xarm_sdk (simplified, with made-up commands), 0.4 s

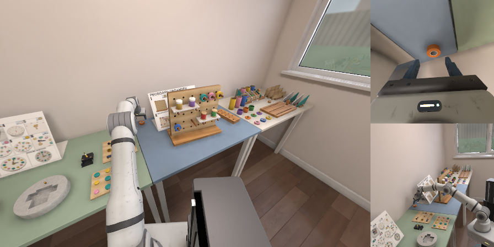R 244 -804 72, 6 -49 -87, 99 11 1, 66. Base. Head -93 35. Camera -81 62 616, -4 -82 -57, -100 5 0
arm.set_servo_cartesian([243.8, -804.5, 71.8, 179.4, 29.8, 95.9])
arm.set_gripper_position(511)
base.move(0.0, 0.0, 0.0)
head.move(-92.7, 35.0)

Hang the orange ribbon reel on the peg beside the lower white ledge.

arm.set_servo_cartesian([250.8, -822.0, 54.8, 180.0, 29.8, 96.2])
base.move(-0.1, 0.0, 0.0)
